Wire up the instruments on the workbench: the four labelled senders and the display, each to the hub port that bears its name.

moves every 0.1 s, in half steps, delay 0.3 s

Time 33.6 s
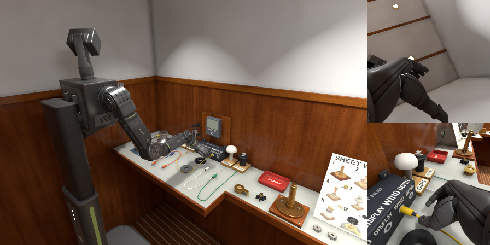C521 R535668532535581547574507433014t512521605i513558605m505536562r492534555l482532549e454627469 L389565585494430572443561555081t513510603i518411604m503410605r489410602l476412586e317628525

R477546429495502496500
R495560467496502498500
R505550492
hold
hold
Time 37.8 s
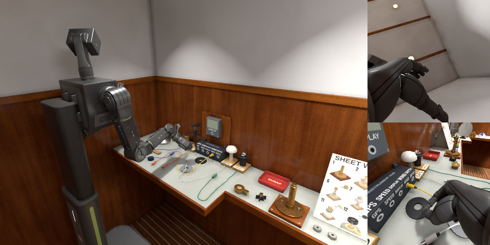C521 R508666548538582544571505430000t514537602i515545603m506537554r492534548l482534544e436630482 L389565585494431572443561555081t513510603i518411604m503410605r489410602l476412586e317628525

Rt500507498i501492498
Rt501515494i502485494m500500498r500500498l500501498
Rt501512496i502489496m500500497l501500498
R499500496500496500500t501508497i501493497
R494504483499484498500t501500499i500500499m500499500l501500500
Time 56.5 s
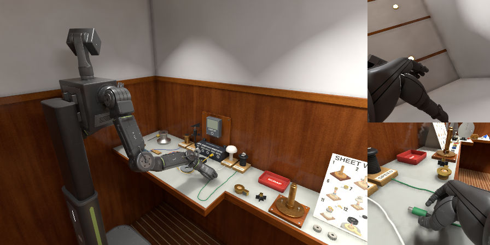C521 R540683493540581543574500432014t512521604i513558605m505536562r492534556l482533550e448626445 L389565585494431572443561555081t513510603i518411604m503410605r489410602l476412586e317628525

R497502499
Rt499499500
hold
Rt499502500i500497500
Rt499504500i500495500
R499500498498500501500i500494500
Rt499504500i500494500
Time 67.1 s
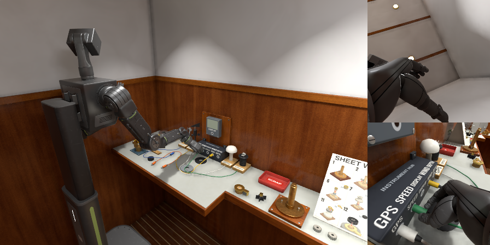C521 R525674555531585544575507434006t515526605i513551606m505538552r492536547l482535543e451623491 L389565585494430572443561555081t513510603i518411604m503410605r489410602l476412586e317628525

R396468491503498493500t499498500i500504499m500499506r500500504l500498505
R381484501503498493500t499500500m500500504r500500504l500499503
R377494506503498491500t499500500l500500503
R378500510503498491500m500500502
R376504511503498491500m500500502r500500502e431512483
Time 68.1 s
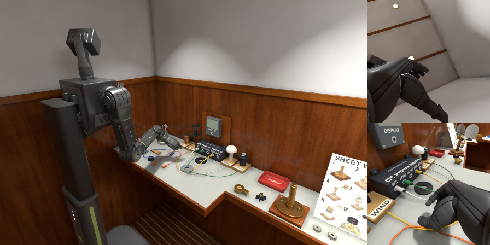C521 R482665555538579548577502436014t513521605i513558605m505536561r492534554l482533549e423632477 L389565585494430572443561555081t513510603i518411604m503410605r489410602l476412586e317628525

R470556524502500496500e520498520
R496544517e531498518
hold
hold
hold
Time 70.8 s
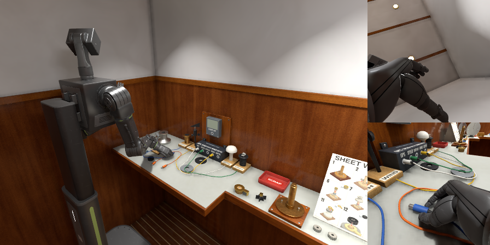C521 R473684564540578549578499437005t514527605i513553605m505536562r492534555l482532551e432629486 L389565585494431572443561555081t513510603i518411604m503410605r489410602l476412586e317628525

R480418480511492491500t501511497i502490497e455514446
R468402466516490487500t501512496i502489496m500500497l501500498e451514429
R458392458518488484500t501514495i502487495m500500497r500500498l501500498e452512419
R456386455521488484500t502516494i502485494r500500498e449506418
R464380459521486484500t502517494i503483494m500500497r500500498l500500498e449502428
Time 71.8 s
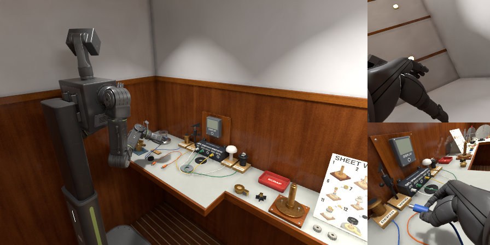C521 R463648555541562567586500449002t513529604i513551605m506537555r492534550l483533546e417632465 L389565585494430572443561555081t513510603i518411604m503410605r489410602l476412586e317628525

R554380488
R576400477503498498500
R595424467e539504523
R611452454503500501500t503518493m500500499r500501499l500501499e540502507
R617474445
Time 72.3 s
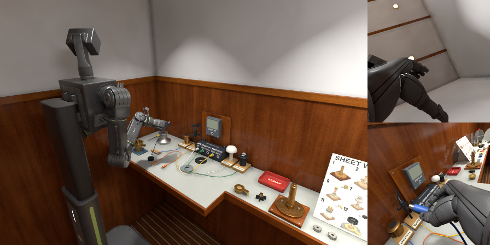C521 R473619553540553575588499453003t513529604i513551605m506538553r491535548l482533544e418632466 L389565585494430572443561555081t513510603i518411604m503410605r489410602l476412586e317628525

R619490441
R618500440e569496462
R615510435e568494451
R611522428501502502500e562490441
R602534422e545486430
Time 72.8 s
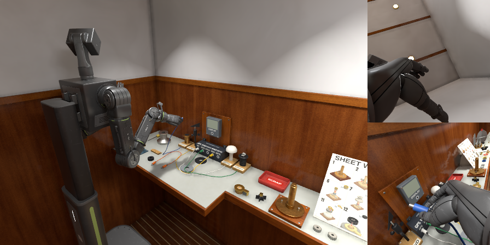C521 R495613543539552576589500454003t515529604i513551605m506538552r491535547l482534543e426633466 L389565585494430572443561555081t513510603i518411604m503410605r489410602l476412586e317628525

R593544416e532484424
R581558412e516482418
R569566408501500502500
R559572407
R553576406
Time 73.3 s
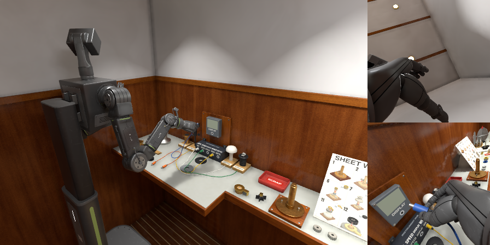C521 R518619528539552576589501454003t515529604i513551605m506538552r491535547l482534543e438630453 L389565585494430572443561555081t513510603i518411604m503410605r489410602l476412586e317628525

R551578407
R551580407e502474444
R551578407500502500500e509474449
R551580407499502503500
R551582414496504505500
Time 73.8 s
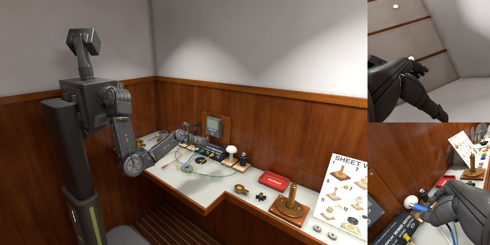C521 R532637506538552577589502454003t515529604i513551605m506538552r491535547l482534543e438625434 L389565585494430572443561555081t513510603i518411604m503410605r489410602l476412586e317628525

R550586427491508508500
R539592475485512510500
R521592529482514512500
R501576583479514516500e510544610
R486554614480514518500e507540624
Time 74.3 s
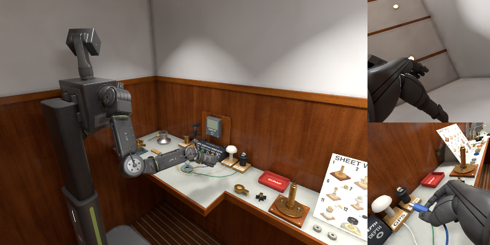C521 R543656489539556573587504451003t515529604i513551605m506538552r491535547l482534543e443622429 L389565584494430572443561555081t513510603i518411604m503410605r489410602l476412586e317628525

R480538627480514518500e507530632
R484532630481514515500e510520637
R494530623483514514500e530504623
R507528610485512514500t500518493r500501500l500501500e548488607
R520526585489510512500e553478589
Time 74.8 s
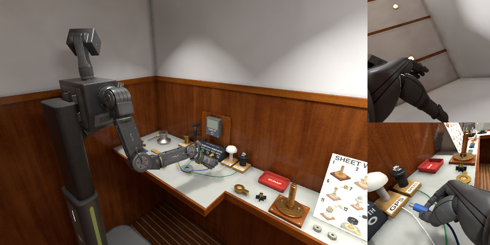C521 R543669508538569561581506442003t515529604i513551605m506538552r491535547l482534543e444629450 L389565585494431572443561555081t513510603i518411604m503410605r489410602l476412586e317628525

R524522563491506508500e549476575
R518514536
hold
R501500502t500515494i502486495
Rt499510497i501492497r500500499
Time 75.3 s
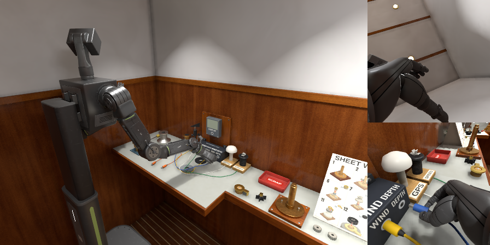C521 R546676528537578551576507435003t515529604i513551605m506538552r492536547l482535543e453627473 L389565585494431572443561555081t513510603i518411604m503410605r489410602l476412586e317628525

Rt500508498i501493498
R498498501
R499496506498504501500
R500496507498506501500e511494510
R503496508e517492508
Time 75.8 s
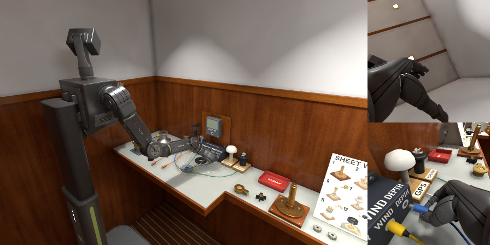C521 R546676529536578551576507435003t514529605i513552605m506538552r492536547l482535543e455626476 L389565585494430572443561555081t513510603i518411604m503410605r489410602l476412586e317628525

R505498508e521490503
R509498511
R510496512
R510498512
R510496515
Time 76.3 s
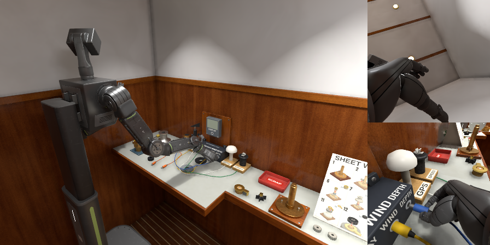C521 R547676531537578549574507433003t514529605i513552605m506538552r492536547l482535543e457625477 L389565585494430572443561555081t513510603i518411604m503410605r489410602l476412586e317628525

R510498515t502510497i501490497
R509498513t503511496i502488496
R507498510500500500500t504513495i502486495
Rt504514494i503485494
Rt504515494i503484494
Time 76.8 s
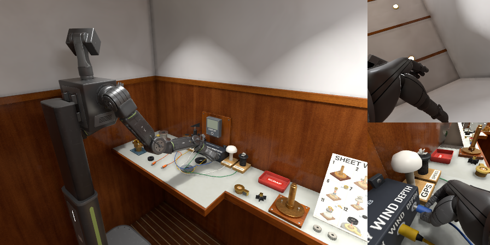C521 R550676534537579549574507433002t512530604i513551605m506537552r492536547l482535543e460622481 L389565585494430572443561555081t513510603i518411604m503410605r489410602l476412586e317628525

Rt503516494i503483493
Rt503515494
Rt503517493i503482492
R502496503t504518493i504481492
R503492505
R505492508
Rt500513494i502488495
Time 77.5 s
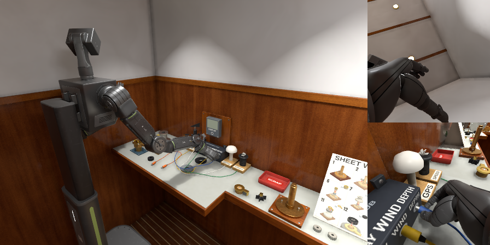C521 R550676534537579549574507433000t513531603i513550604m506537552r492536547l482535543e460622481 L389565585494430572443561555081t513510603i518411604m503410605r489410602l476412586e317628525

Rt499514494i502487495m500500501r500500501
R497496499t497495502i499506502m499499510r500498509l501497507
Rt498498502i499501502
Rt498499502
Rt499502501i499497501l500500502
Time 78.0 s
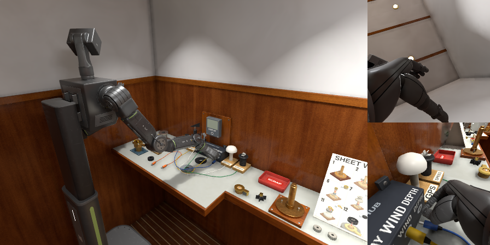C521 R551675536537579549574507433000t515536603i517545604m505537555r492535549l482534544e461621482 L389565585494431572443561555081t513510603i518411604m503410605r489410602l476412586e317628525

R494498494499498498500t500493500i499504500
R476500482497494495500t500487500i499510499
R459500467493492493500
R448498457493490493500
R450498461493490493500
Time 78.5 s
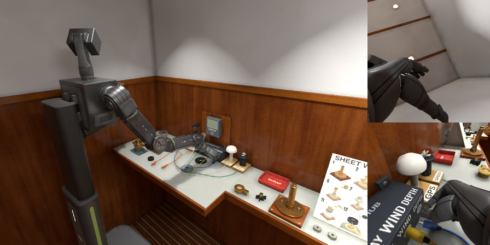C521 R550675535537579549575506434001t513529604i513549605m505536562r492534555l482533550e460622480 L389565585494431572443561555081t513510603i518411604m503410605r489410602l476412586e317628525

R466498474
R485500488498496497500
hold
hold
hold
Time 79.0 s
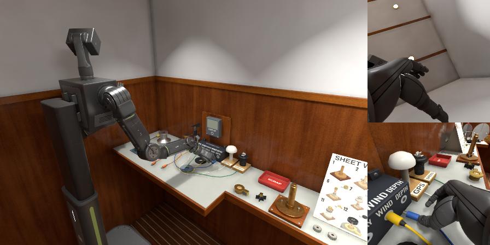C521 R542675528538579548579500438012t513522605i513556605m505537562r492534555l482533550e453627471 L389565585494430572443561555081t513510603i518411604m503410605r489410602l476412586e317628525

R509516511
R519532521
R520542527
R514540522
R508532512
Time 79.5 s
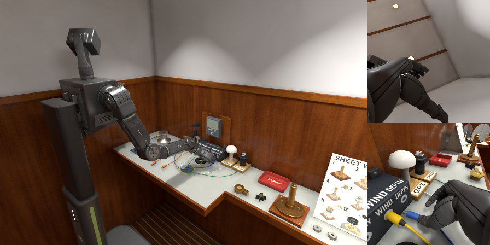C521 R543677529538579548579499439012t513522605i513556605m505537562r492534555l482533550e453627471 L389565585494430572443561555081t513510603i518411604m503410605r489410602l476412586e317628525

R502522503
R499512498
hold
hold
Rt498500500
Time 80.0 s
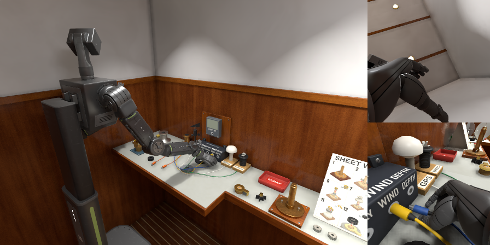C521 R546684533538579548579499439012t514522605i513556605m505537562r492534555l482533550e457624479 L389565585494430572443561555081t513510603i518411604m503410605r489410602l476412586e317628525

hold
Rt498503500i500499500
R497502499498502501500t499505500i500497500
R497502499497502502500
Rt498505500i500496500
Rt498505500i500496500
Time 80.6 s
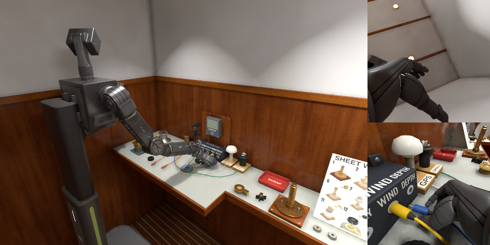C521 R545684533538579548579499439011t514523605i513556605m505537562r492534555l482533550e457624479 L389565585494430572443561555081t513510603i518411604m503410605r489410602l476412586e317628525

R499502498t498505500i500496500
R499500498t498503499i499500500
R498492497t499509497i501493498r500500499l500500499
R498482494501500502500t499515494i502486495m500500497r500500497l500500498
R497470488504506507500t501516494i503483494l501500498
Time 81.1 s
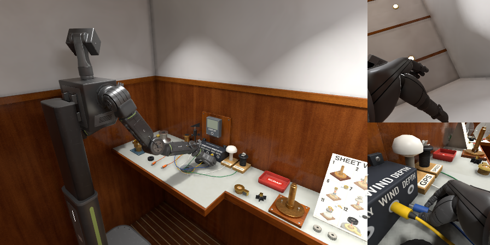C521 R545684533538580547579499438005t515527605i513552606m505536562r492534555l482533550e457624480 L389565585494431572443561555081t513510603i518411604m503410605r489410602l476412586e317628525

R496464483508510509500t501509497i502489496r500500498l501501498
R500464481508510509500t501507498i501491497m501500497r500500498l501501498
R506468484506508506500r500500498l500500498
R508476490502504503500m500500497r500500498l500500498
R506488494m500500497r500500498l500500498
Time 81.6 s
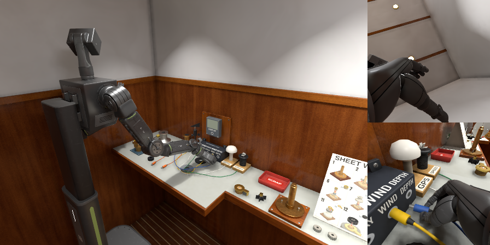C521 R545680531536580548576504435003t514529604i514552605m505537559r492534552l483533548e455625477 L389565585494430572443561555081t513510603i518411604m503410605r489410602l476412586e317628525

hold
R499498498m500500498r500500498l500501498
hold
hold
Ri501492497m500501499r500501499l500501499
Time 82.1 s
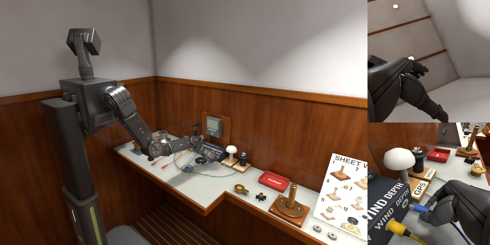C521 R546676529535580548574507434003t514529605i513551605m506537555r492534550l482533545e456625476 L389565585494430572443561555081t513510603i518411604m503410605r489410602l476412586e317628525

hold
hold
hold
R499498506502504499500t501508497i501492498r499501499
R501496509502508499500
R503496512502508499500
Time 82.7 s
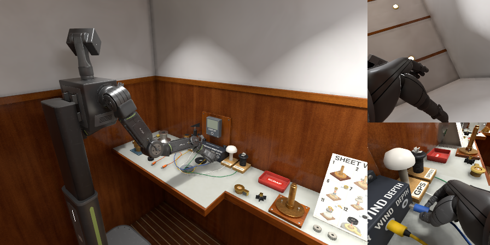C521 R546676529536580548574507434004t514529605i513551605m506538553r492535548l482535543e456625476 L389565585494430572443561555081t513510603i518411604m503410605r489410602l476412586e317628525

R508498512
R510498512
R509498511
R507498507
hold
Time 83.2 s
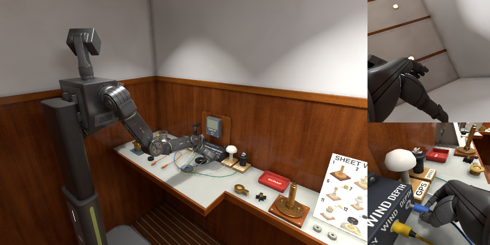C521 R547676531538580547572507431004t514529604i513552605m506538553r491536547l482535543e457624479 L389565585494431572443561555081t513510603i518411604m503410605r489410602l476412586e317628525

Rt502510498i502490497
Rt502512497i502488496
Rt502513496i502486495
Rt503517493i503482493
R502496503t504521491i504479491
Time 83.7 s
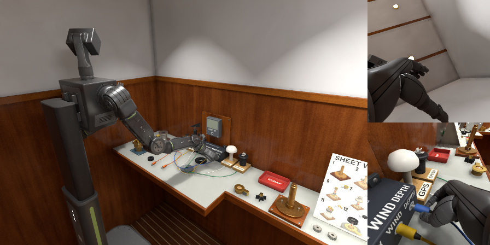C521 R548676532538580547572507431003t514529604i513552605m506538553r491536547l482535543e458623481 L389565585494430572443561555081t513510603i518411604m503410605r489410602l476412586e317628525

R504496507
R505496508
R505496508
hold
hold
